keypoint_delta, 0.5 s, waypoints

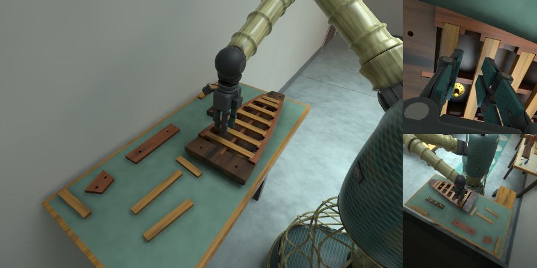R 82 495 599, 0 100 2, 66 -1 75, 30. Base. Camera 587, 0 67 74, 100 0 0

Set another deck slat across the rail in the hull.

R384525389495499501498500498 B500500500
